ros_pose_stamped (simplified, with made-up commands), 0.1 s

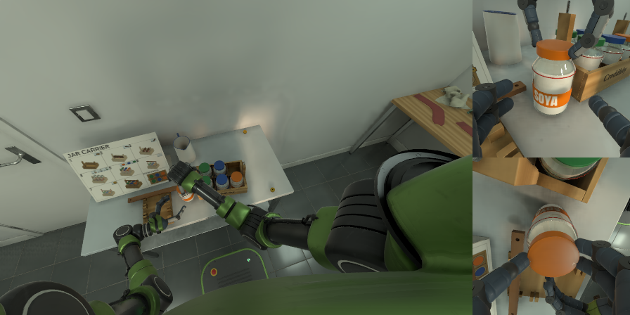R 520 138 128, -4 11 -99, -96 -29 1, 49, tips 0 -32 144, 12 33 146, -12 34 146. L 464 193 81, 70 -69 -21, -70 -71 0, 86, tips 0 52 146, 12 -51 147, -12 -51 147. Base. Head -17 56. Camera 102 -18 926, 53 -16 -83, -29 -96 0
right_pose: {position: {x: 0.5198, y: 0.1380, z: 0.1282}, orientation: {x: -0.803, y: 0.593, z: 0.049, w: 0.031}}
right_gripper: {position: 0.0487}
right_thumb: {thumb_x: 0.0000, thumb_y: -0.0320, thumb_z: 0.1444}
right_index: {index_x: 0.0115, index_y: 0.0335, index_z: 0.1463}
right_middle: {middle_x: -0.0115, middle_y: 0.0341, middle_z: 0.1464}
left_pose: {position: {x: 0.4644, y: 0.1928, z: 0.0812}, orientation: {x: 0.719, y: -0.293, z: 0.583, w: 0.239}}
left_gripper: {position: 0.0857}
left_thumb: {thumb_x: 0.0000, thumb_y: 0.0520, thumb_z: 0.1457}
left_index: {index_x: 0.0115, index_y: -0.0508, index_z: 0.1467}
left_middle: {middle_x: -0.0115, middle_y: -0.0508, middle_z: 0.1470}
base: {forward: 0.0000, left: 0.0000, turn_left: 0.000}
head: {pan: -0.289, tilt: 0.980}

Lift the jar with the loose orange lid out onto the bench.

right_pose: {position: {x: 0.5202, y: 0.1373, z: 0.1251}, orientation: {x: -0.802, y: 0.594, z: 0.048, w: 0.033}}
right_gripper: {position: 0.0341}
right_thumb: {thumb_x: 0.0000, thumb_y: 0.0015, thumb_z: 0.1321}
right_index: {index_x: 0.0115, index_y: 0.0065, index_z: 0.1390}
right_middle: {middle_x: -0.0115, middle_y: 0.0041, middle_z: 0.1373}
left_pose: {position: {x: 0.4642, y: 0.1929, z: 0.0812}, orientation: {x: 0.719, y: -0.293, z: 0.583, w: 0.239}}
left_gripper: {position: 0.0862}
left_thumb: {thumb_x: 0.0000, thumb_y: 0.0520, thumb_z: 0.1456}
left_index: {index_x: 0.0115, index_y: -0.0511, index_z: 0.1467}
left_middle: {middle_x: -0.0115, middle_y: -0.0512, middle_z: 0.1470}
base: {forward: 0.0000, left: -0.0001, turn_left: 0.000}
